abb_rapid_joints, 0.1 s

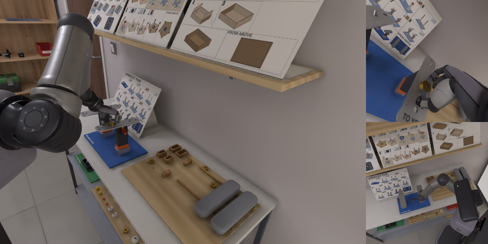R joints 134 -6 23 106 101 50 -41, 497 -84 174, 2 0 -100, 59 -81 2, 11, tips 14 23 90, 14 55 92, 6 37 53, -8 36 48. Torso joints 820. Base. Camera -292 -486 655, 88 9 -47, 13 -99 5
MoveAbsJ [133.5,-5.6,23.2,106.0,101.3,49.9,-41.2], vmax, fine, tool0;
g_MoveTo 10.9;
Set_thumb [14.3,22.7,90.4];
Set_index [14.5,54.9,91.7];
Set_middle [5.7,37.4,53.1];
Set_ring [-8.4,35.5,47.6];
Set_torso [820.3];
Set_base [0.0,0.0,0.0];

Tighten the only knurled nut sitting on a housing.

MoveAbsJ [124.5,-7.3,25.5,87.0,126.7,71.5,-30.6], vmax, fine, tool0;
g_MoveTo 0.0;
Set_thumb [14.6,29.6,87.2];
Set_index [15.7,46.6,88.0];
Set_middle [5.7,37.5,53.1];
Set_ring [-8.3,34.8,48.2];
